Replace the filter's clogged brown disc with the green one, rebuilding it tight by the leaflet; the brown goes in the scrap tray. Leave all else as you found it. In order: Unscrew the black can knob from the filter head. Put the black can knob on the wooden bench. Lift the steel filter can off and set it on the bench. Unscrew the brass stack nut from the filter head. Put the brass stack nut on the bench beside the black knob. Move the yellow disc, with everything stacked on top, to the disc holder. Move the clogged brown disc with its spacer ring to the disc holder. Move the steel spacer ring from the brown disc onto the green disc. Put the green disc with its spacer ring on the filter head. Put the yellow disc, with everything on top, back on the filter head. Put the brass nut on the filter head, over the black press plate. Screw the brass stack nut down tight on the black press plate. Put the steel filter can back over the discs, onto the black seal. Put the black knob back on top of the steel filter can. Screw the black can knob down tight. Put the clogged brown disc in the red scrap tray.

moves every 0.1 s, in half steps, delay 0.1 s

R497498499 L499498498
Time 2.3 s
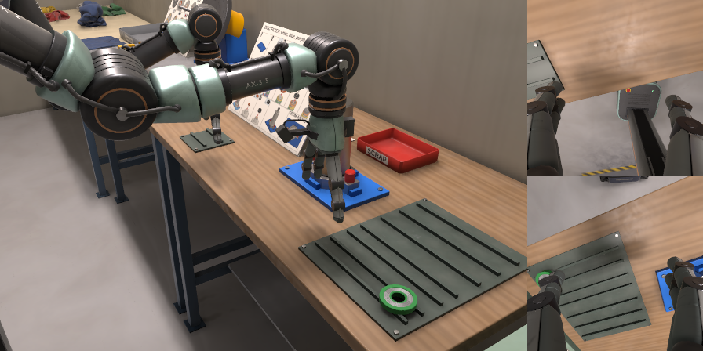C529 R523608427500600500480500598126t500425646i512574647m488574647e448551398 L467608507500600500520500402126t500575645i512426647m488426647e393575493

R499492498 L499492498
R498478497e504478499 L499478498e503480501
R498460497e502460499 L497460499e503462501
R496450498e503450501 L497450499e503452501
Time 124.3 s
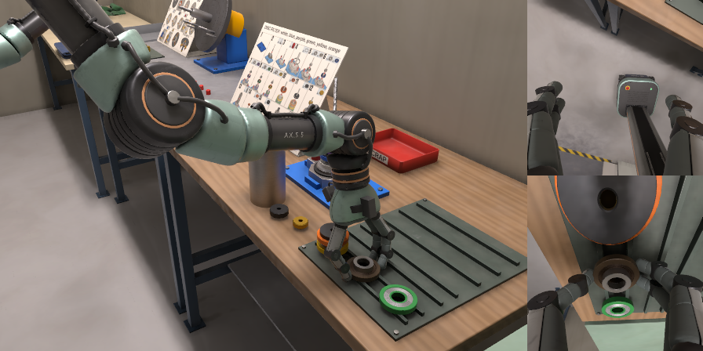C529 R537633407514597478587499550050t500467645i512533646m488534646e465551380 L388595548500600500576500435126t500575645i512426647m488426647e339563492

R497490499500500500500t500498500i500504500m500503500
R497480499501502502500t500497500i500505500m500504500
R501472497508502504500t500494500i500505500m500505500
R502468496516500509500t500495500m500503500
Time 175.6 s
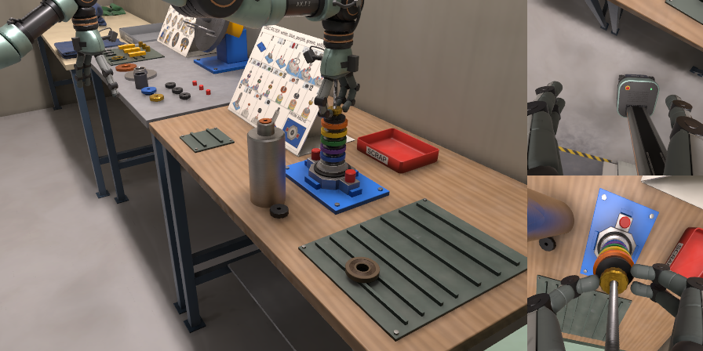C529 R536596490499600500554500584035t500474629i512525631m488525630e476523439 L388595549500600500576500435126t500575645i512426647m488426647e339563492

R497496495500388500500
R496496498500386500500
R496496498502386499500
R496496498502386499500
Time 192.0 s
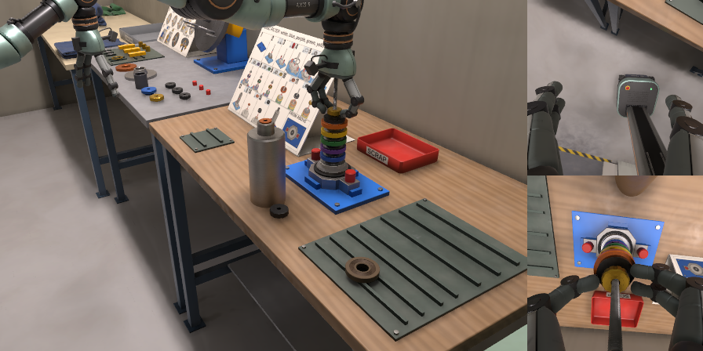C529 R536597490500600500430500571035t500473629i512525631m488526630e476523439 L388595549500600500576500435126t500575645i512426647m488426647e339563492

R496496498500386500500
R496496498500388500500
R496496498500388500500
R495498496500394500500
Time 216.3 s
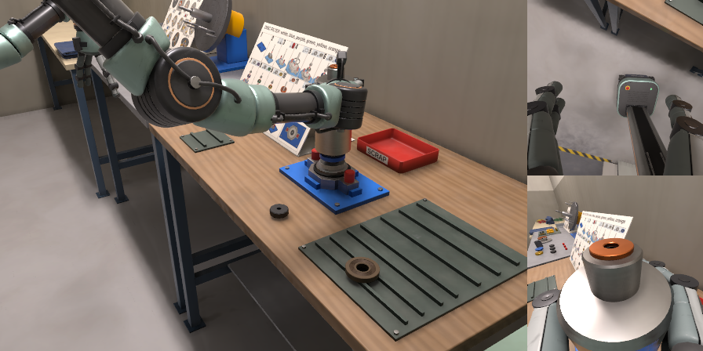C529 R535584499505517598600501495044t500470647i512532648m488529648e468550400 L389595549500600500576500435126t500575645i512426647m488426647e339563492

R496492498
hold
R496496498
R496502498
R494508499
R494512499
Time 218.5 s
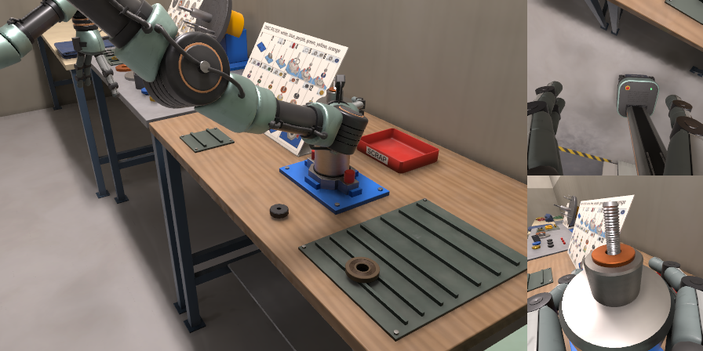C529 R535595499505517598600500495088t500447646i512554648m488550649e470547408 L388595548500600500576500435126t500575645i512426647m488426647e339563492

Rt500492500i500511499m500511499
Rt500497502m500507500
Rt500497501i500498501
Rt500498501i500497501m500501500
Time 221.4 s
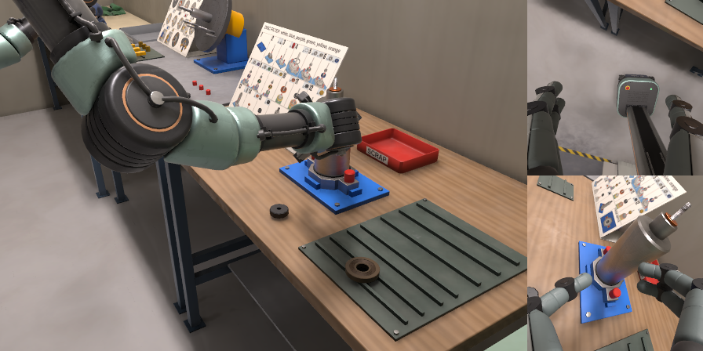C529 R526599465504550587573440531053t500464634i512534634m488534633e463549368 L388595548500600500576500435126t500575645i512426647m488426647e339563492

R473506492463454438500t500498502i500500499m500501500
R472508490462450441500t500501500i500499500m500499500
R472508490463448446500t500500497i500501500m500501500
R472508490463444450500
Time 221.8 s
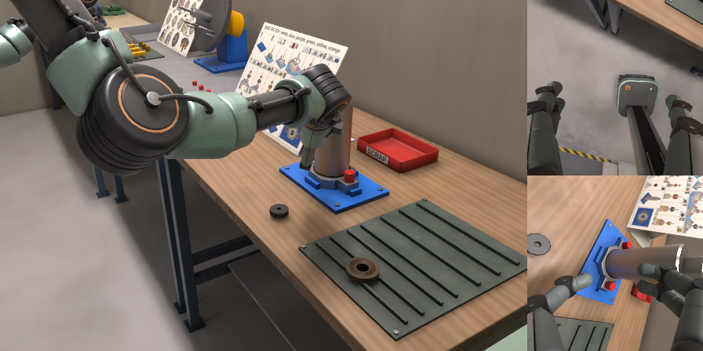C529 R521601463504570571526430567052t500465635i512533633m488533633e462548366 L389595549500600500576500435126t500575645i512426647m488426647e339563492

R473506492463440453500
R474508494463436457500
R472508495465432459500
R471508493463430464500
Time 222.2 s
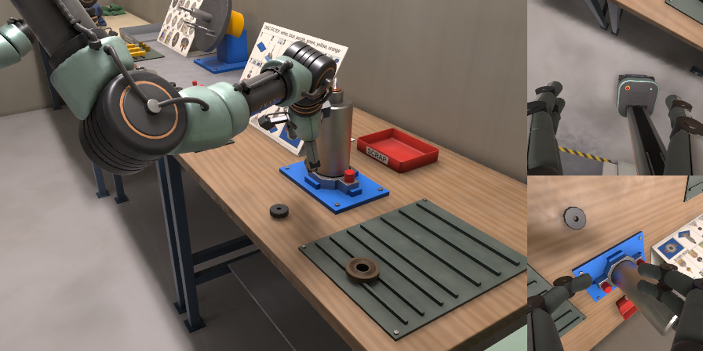C529 R516604461502586552470451582052t500465633i512534633m488534633e461551371 L388595548500600500576500435126t500575645i512426647m488426647e339563492

R471508493464430469500
R473508492465428473500
R473510492464426479500
R471512493464424483500
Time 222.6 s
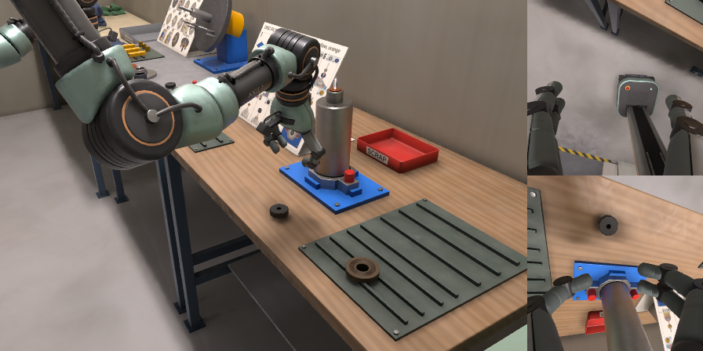C529 R510606459502596528423483561052t500464633i512534633m488534633e458556381 L388595549500600500576500435126t500575645i512426647m488426647e339563492

R472518495465426488500
R474536494468432493500
R479556495476446497500
R487572495484468499500
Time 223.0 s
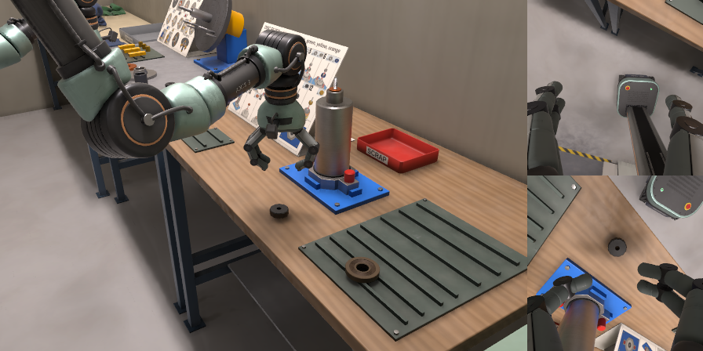C529 R505613458500600505401499517052t500465633i512534633m488534633e452559394 L388595549500600500576500435126t500575645i512426647m488426647e339563492

R493576497492484498500
R498560497497494499500
R499538498
R499516498502500499500
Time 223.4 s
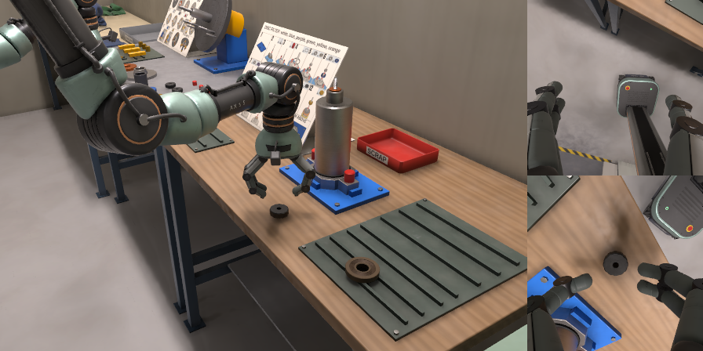C529 R504627457500600499400500506052t500465633i512534633m488534633e449561400 L388595549500600500576500435126t500575645i512426647m488426647e339563492

R497504499
hold
hold
R499506498t500502497i500499498m500499498
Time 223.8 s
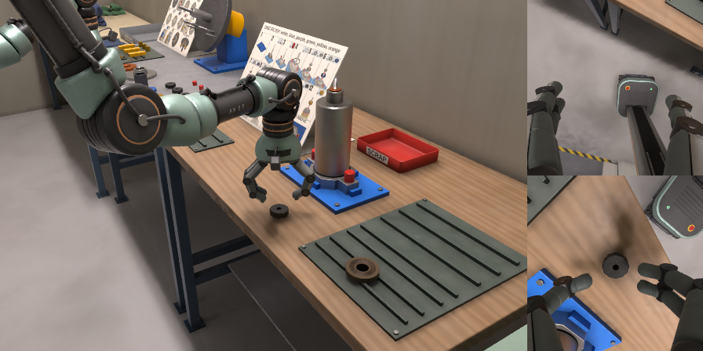C529 R504629457500600500400500506052t500465633i512534633m488534633e449561400 L388595549500600500576500435126t500575645i512426647m488426647e339563492

R499514498t500503499i500498500m500498500
R499522498t500502498i500499498m500499498
R497524499t500502500i500498499m500498499
R497528499t500505499i500496499m500496499
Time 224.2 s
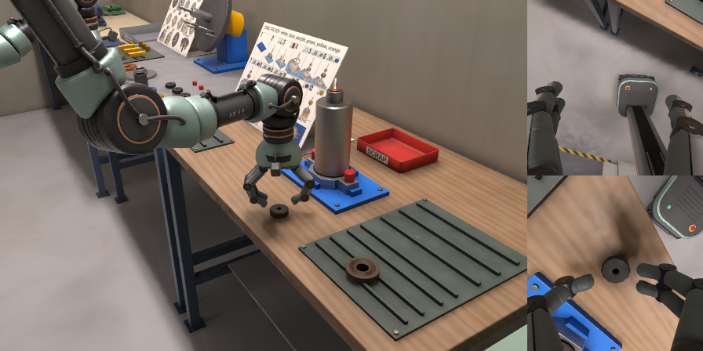C529 R504633457500600500400500506048t500467630i512532632m488532632e448561401 L388595549500600500576500435126t500575645i512426647m488426647e339563492

R499528498t500499500i500501500m500501500
R499524498m500501500
R499518498t500497500i500502500
hold
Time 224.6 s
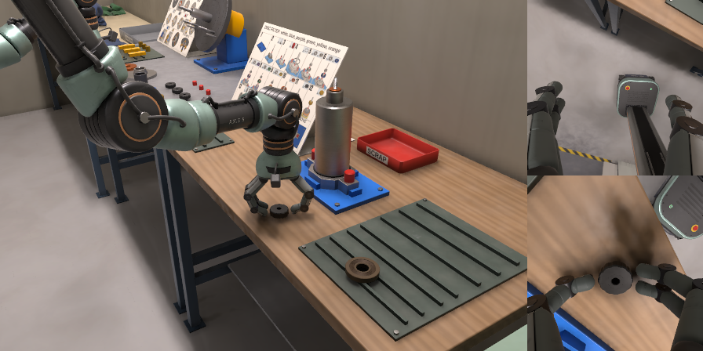C529 R504638457500600500400500506048t500467630i512532631m488532631e448561403 L388595549500600500576500435126t500575645i512426647m488426647e339563492

hold
hold
Rt500508499i500492499m500492499
Rt500502500i500499500m500499500
Rt500508497i500493497m500494497
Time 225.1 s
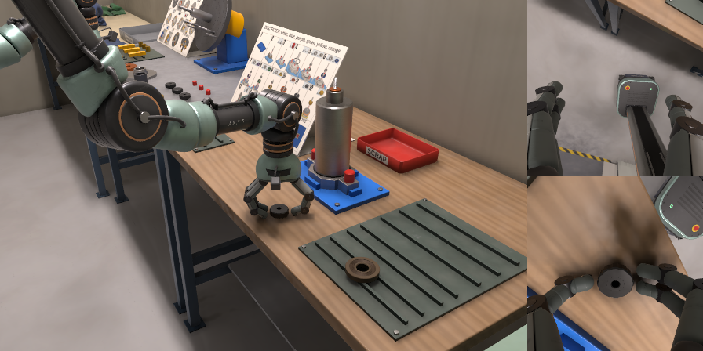C529 R504639457500600500400500506046t500468630i512531631m488531631e448561403 L388595549500600500576500435126t500575645i512426647m488426647e339563492

Rt500505500i500495500m500495500
Rm500495500
Rt500497501i500499501m500496501
R499500498t500504498i500495498m500495498
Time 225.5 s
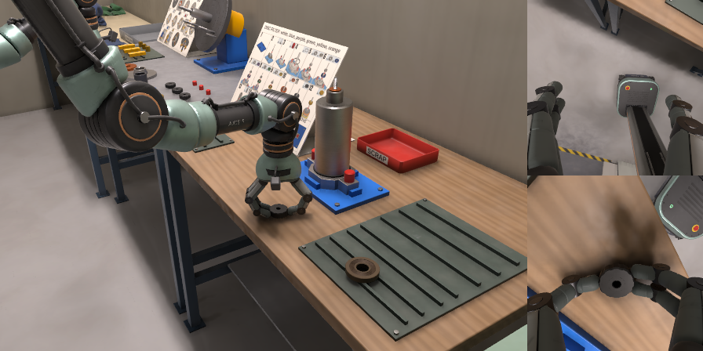C529 R504639457500600500400500506034t500475629i512525630m488525631e448561403 L388595549500600500576500435126t500575645i512426647m488426647e339563492

Rt500513493i500489495m500490495
Rt500517491i500488494m500489494
Rt500512494i500491496m500491496
R498490501t500513495i500489496m500489496
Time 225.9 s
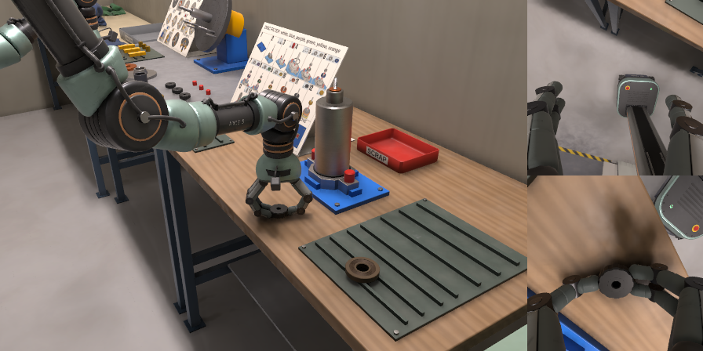C529 R504639457500600500400500506030t500476628i512523629m488523630e448561403 L388595549500600500576500435126t500575645i512426647m488426647e339563492

R497480499
R499460498
R500438500
R504420502502496499500
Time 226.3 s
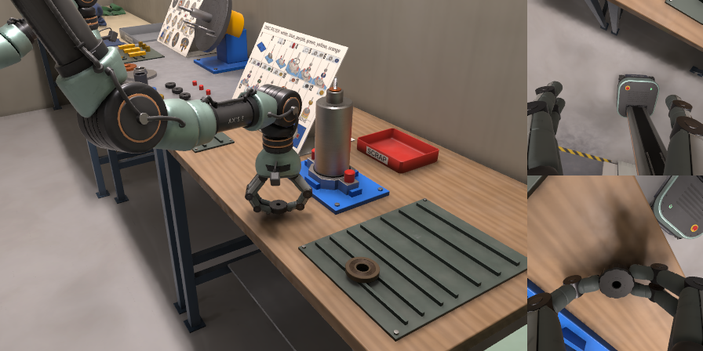C529 R504635457500600500400500506030t500476628i512523630m488523630e448561402 L388595549500600500576500435126t500575645i512426647m488426647e339563492

R506410505502492496500
R510402510504488495500t500514494i500488496m500488495
R513402515504486492500
R519398521508482490500
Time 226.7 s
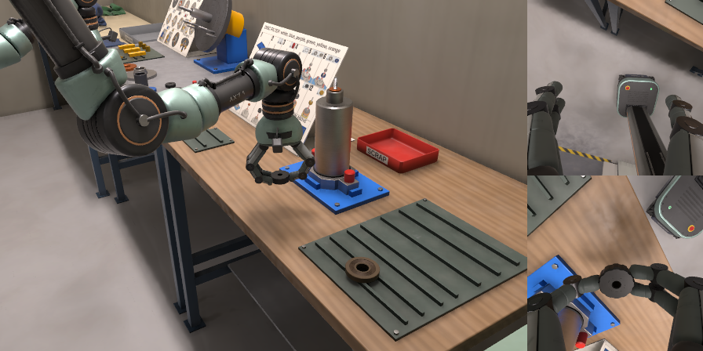C529 R505617459503600502400503501030t500476628i512523630m488523630e450560399 L388595549500600500576500435126t500575645i512426647m488426647e339563492

R520400522507478488500
R523400523507478488500
R525400526507478488500t500512495i500489496
R529406531503476491500
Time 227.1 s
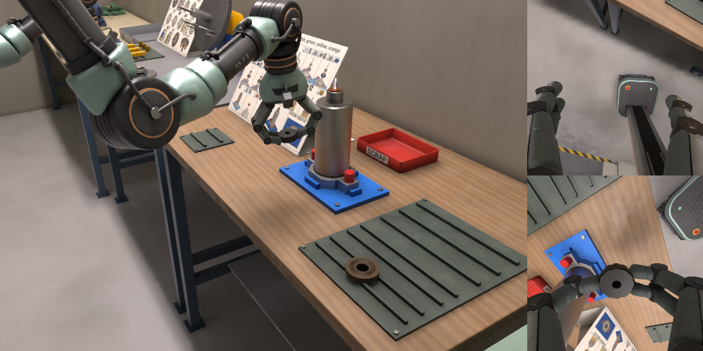C529 R510596464510599508402511486030t500476628i512523630m488523630e454558400 L388595549500600500576500435126t500575645i512426647m488426647e339563492

R534416540500476493500
R542428547496476498500
R550440555492476503500
R554458558490478507500m500489495
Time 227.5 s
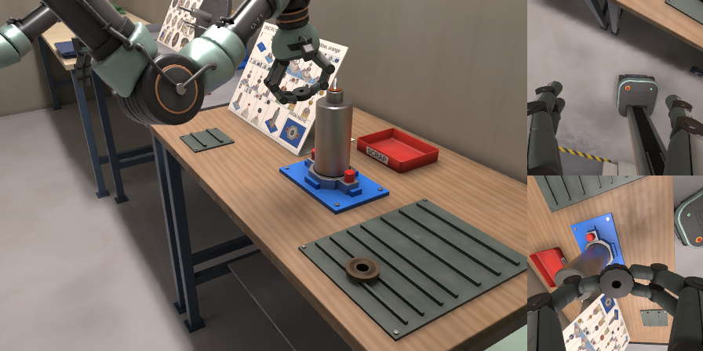C529 R518578472514598511406516469030t500476628i512523630m488523630e463552410 L388595548500600500576500435126t500575645i512426647m488426647e339563492

R557472558490480510500
R551482553490482510500
R544486547490484510500
R534494540491488508500
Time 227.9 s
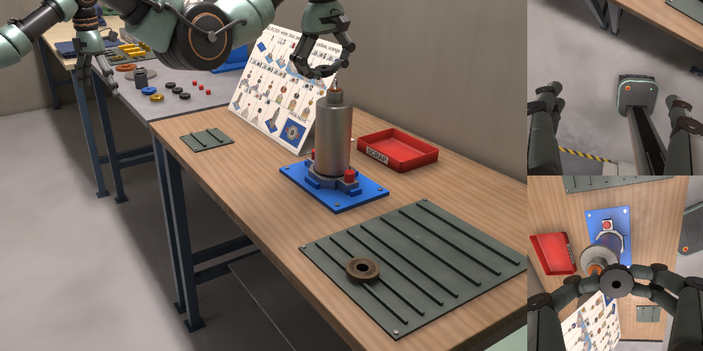C529 R530572484505600504411507454030t500476629i512523630m488523630e472537428 L389595549500600500576500435126t500575645i512426647m488426647e339563492

R521502524496492505500
R510508510499496503500
R503506501500498500500
R499500498
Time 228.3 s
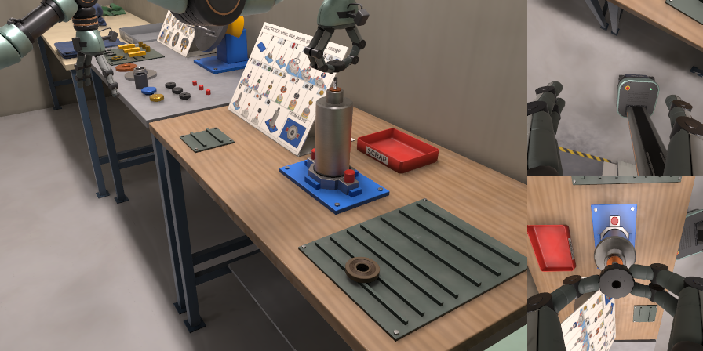C529 R535572490500600500414500448030t500476629i512523630m488523630e476525437 L388595549500600500576500435126t500575645i512426647m488426647e339563492

hold
hold
R496506498
R496514498
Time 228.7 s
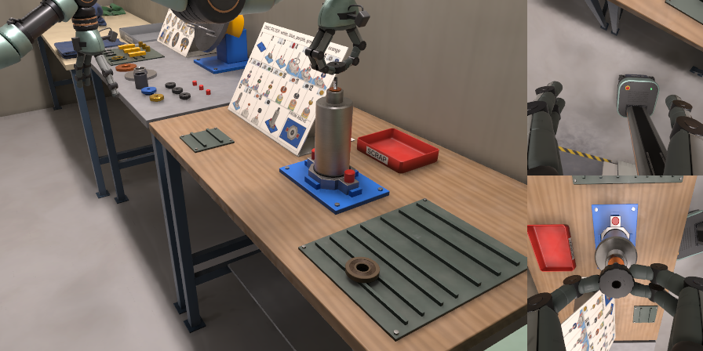C529 R536573490500600500415500448030t500476629i512523630m488523630e476524437 L388595549500600500576500435126t500575645i512426647m488426647e339563492

R496516498
R498512497
R498506497
R498502497
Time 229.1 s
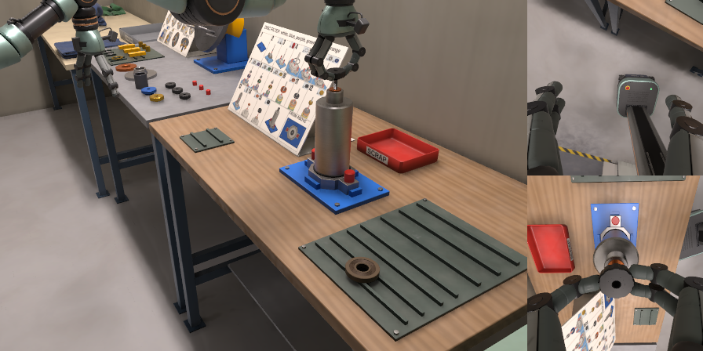C529 R536576490500600500415500448030t500476629i512523630m488523630e476525437 L388595549500600500576500435126t500575645i512426647m488426647e339563492

hold
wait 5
R495498496
hold
hold
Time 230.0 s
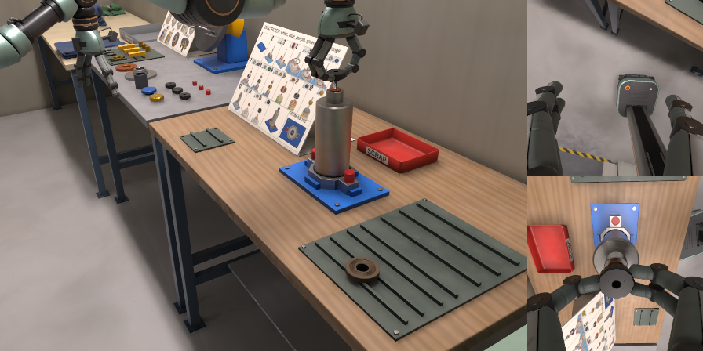C529 R536577490500600500415500448030t500476629i512523630m488523630e476526437 L388595549500600500576500435126t500575645i512426647m488426647e339563492

Ri500490497m500489496
R496500498
R496504498
R496510498
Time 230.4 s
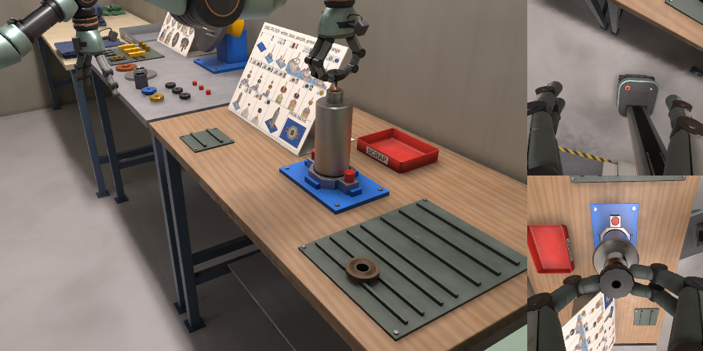C529 R536577490500600500415500448030t500476629i512523631m488523630e476526437 L388595549500600500576500435126t500575645i512426647m488426647e339563492

R496514498
R498514497
R498510497t500511495m500490496
R495506496i500491497
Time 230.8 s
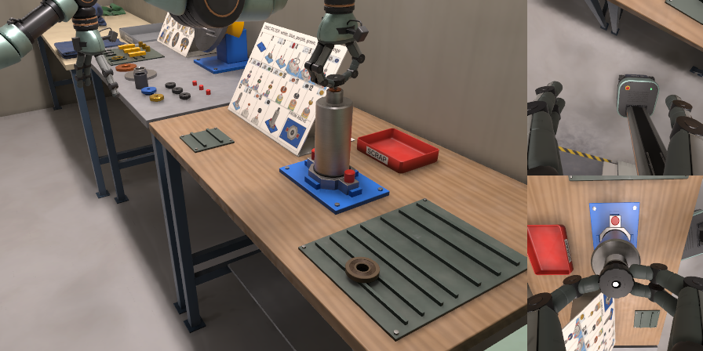C529 R536580490500600500415500448030t500476629i512523631m488523630e476526437 L388595549500600500576500435126t500575645i512426647m488426647e339563492

hold
hold
R498502497500514500500
R498500497500532500500
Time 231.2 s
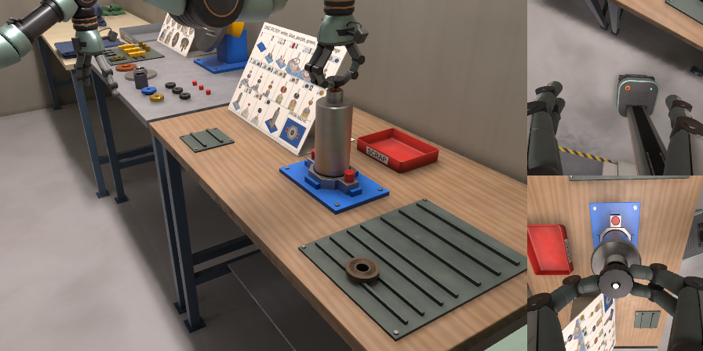C529 R536580490500600500415500448030t500476629i512523630m488523630e476526437 L388595549500600500576500435126t500575645i512426647m488426647e339563492

R497500495500566500500
R497502495500596500500
R497502495500610500500
R495500496500614500500
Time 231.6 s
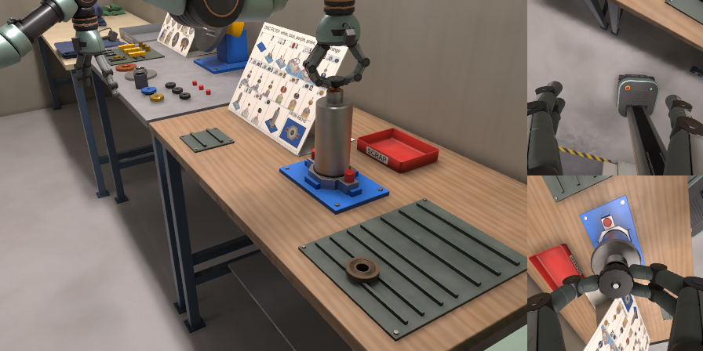C529 R536580490500600500401500489030t500476629i512523630m488523630e476526437 L388595549500600500576500435126t500575645i512426647m488426647e339563492

R495500496500614500500
R495502496500616500500
R495502496500612500500
R495500496500614500500
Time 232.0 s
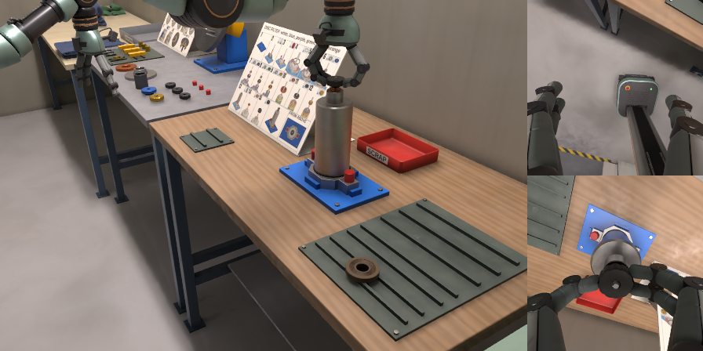C529 R536580490500600500424500565030t500476629i512523630m488523630e476526437 L388595549500600500576500435126t500575645i512426647m488426647e339563492

R496500498500614500500
R496502498500612500500
R496500498500612500500
R496500498500614500500
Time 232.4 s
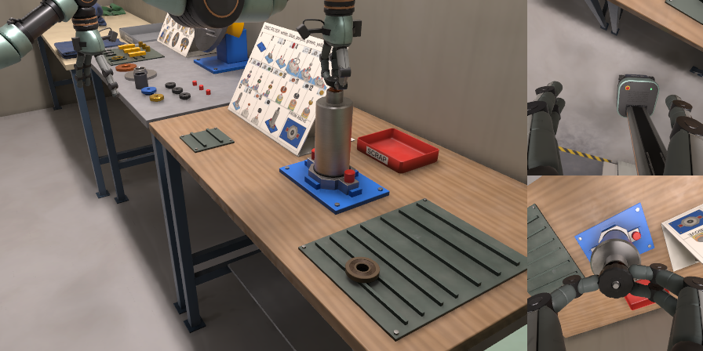C529 R535580490500600500497500600030t500476629i512523630m488523630e476526437 L388595549500600500576500435126t500575645i512426647m488426647e339563492

R496502498500612500500
R496502498500612500500
R496500498498612501500
R497500499498614501500
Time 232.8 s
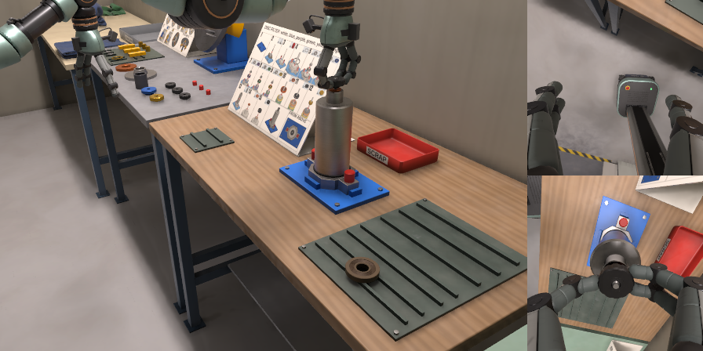C529 R535580490500600500571500570030t500476629i512523630m488523630e476526437 L388595549500600500576500435126t500575645i512426647m488426647e339563492

R497502499500614500500
R497500499499616498500
R497500499500612500500
R497502499500614500500
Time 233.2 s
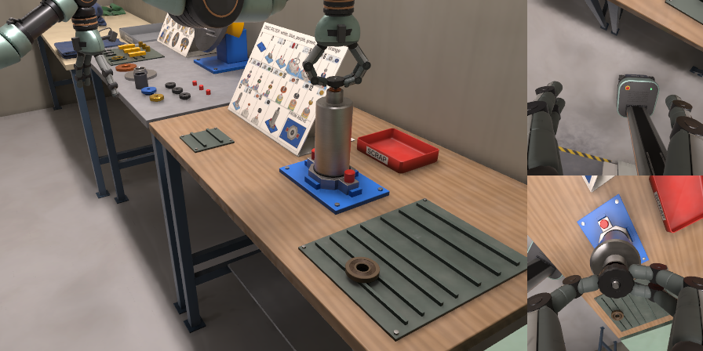C529 R535580490500600500600500495030t500476629i512523630m488523630e476526437 L388595548500600500576500435126t500575645i512426647m488426647e339563492

R498500497500614500500
R498500497500610500500
R499502498500614500500
R498500497500614500500
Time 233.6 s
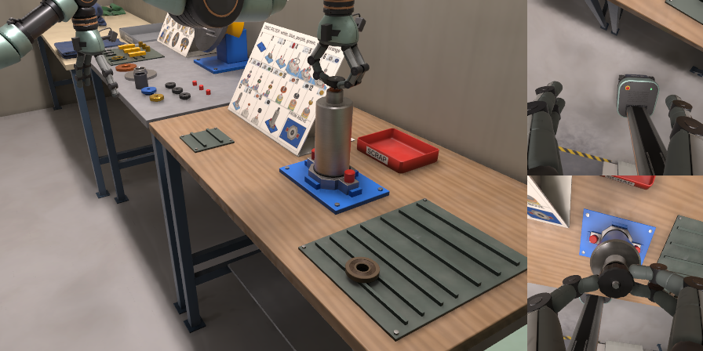C529 R535581490500600500564500423030t500476629i512523630m488523630e476526437 L388595549500600500576500435126t500575645i512426647m488426647e339563492

R498500497500614500500
R498502497500612500500t500512494
R498500497500610500500
R498500497500604500500
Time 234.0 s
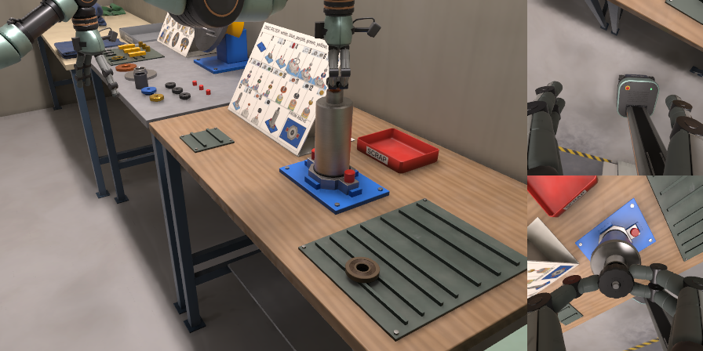C529 R535581490500600500487500401030t500476629i512523630m488523630e476526437 L388595549500600500576500435126t500575645i512426647m488426647e339563492

R498500497500568500500
hold
R498500497500504500500
hold
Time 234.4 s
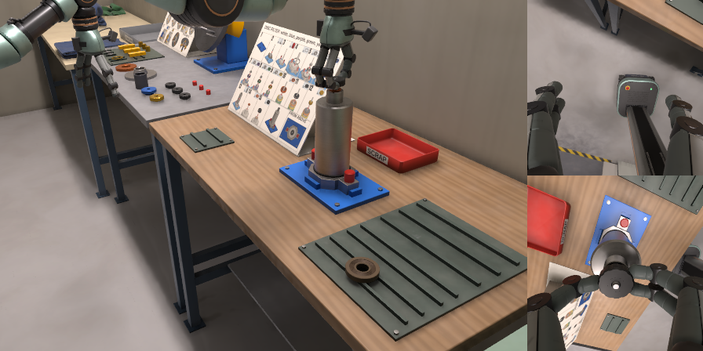C529 R536581490500600500441500419030t500476628i512523630m488523630e476526437 L388595549500600500576500435126t500575645i512426647m488426647e339563492

hold
Rt500509496i500494498m500492497
R495498496502496499500t500503499i500498500m500497499
R495498496502486499500t500499500i500501500m500501500
R498498497501468502500t500498500i500502500m500502500
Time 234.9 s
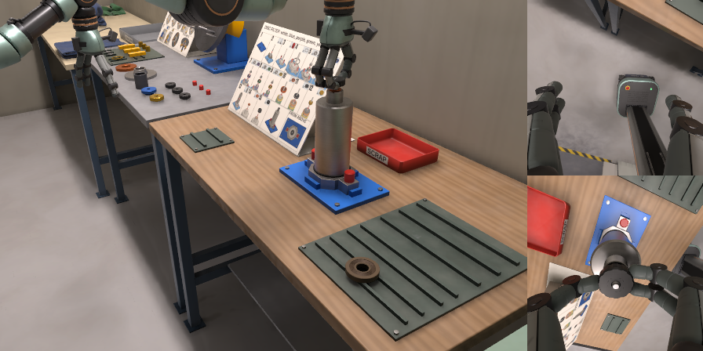C529 R535581490500600500441500419031t500475629i512523630m488523630e476526437 L388595549500600500576500435126t500575645i512426647m488426647e339563492

R498498497501434502500t500498500i500503500m500504500
R496498498500404500500t500497500i500504500m500504500
R496498498502390499500t500496500i500505500m500505500
R496496498502388499500t500496500
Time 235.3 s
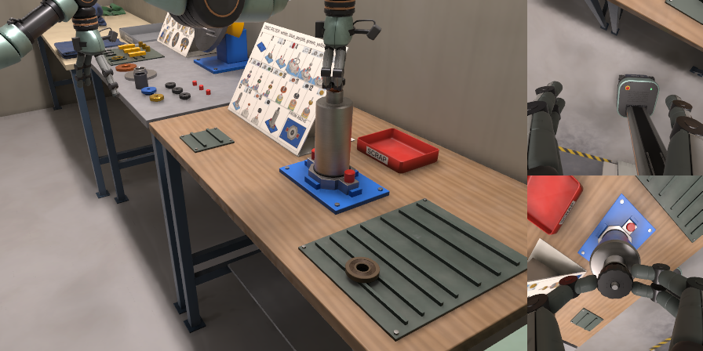C529 R535581490499600500481500402038t500472629i512526631m488526630e476526437 L388595549500600500576500435126t500575645i512426647m488426647e339563492

R498496497500386500500t500498501
R499496498500386500500t500500501
R497496499502386499500
R496498498502386499500
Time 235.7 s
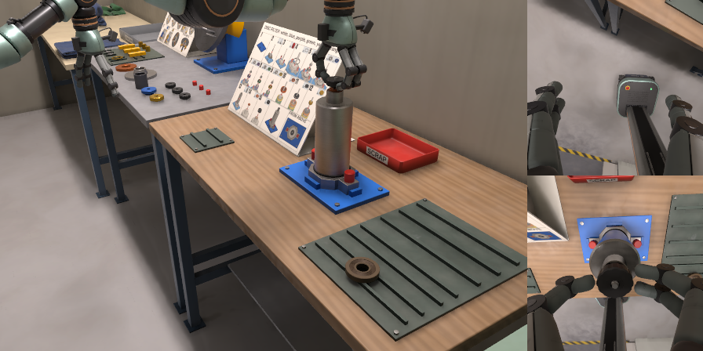C529 R535581490499600500559500419044t500468629i512530631m488530630e476526437 L388595549500600500576500435126t500575645i512426647m488426647e339563492

R498498497500386500500
R498496497500388500500
R498496497500388500500
R496498498500388500500
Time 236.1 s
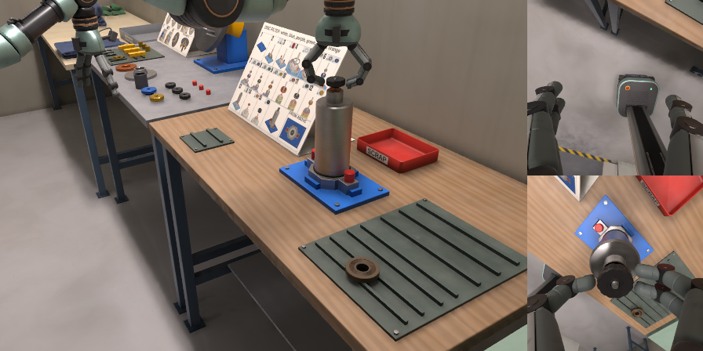C529 R535580490500600500599500488044t500469630i512530631m488530630e476526437 L388595549500600500576500435126t500575645i512426647m488426647e339563492

R497498499500386500500
R497498499500388500500
R498498497500388500500
R498498497500388500500
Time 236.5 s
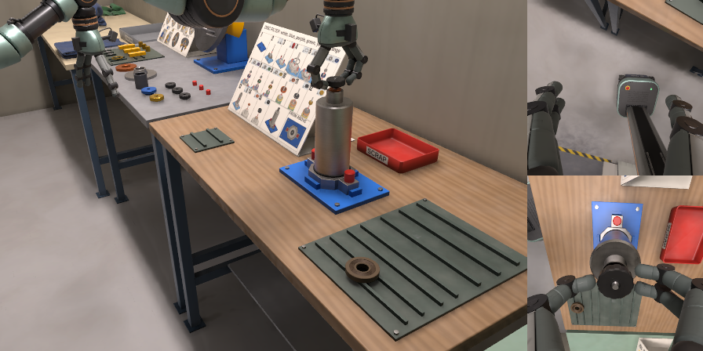C529 R535581490500600500576500565044t500469630i512530631m488530630e476526437 L388595549500600500576500435126t500575645i512426647m488426647e339563492

R498498497500386500500
R498496497500386500500
R496496498500386500500
R496498498500388500500
